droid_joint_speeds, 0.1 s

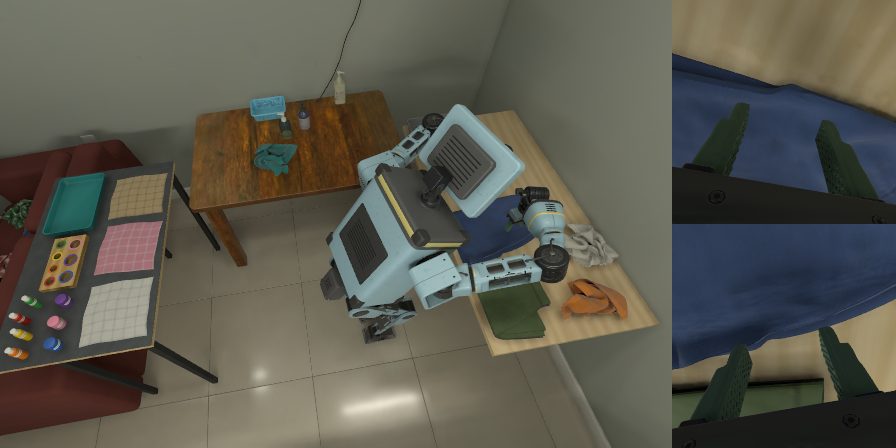R joints 137 20 -106 88 -74 81 -26, 541 -76 935, 1 0 -100, 100 0 1, 56. L joints 127 32 -92 94 96 -92 -28, 541 150 933, 0 1 -100, 100 1 0, 56. Torso joints 363. Base. Camera -390 -615 2207, 15 53 -83, 95 -32 -4

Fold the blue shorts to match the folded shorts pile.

[0.00, 0.02, 0.00, 0.01, 0.00, 0.00, -0.01, 0.49, 0.00, -0.02, 0.00, -0.01, 0.00, 0.00, 0.01, 0.49, 0.000, -0.020, 0.122, -0.26]
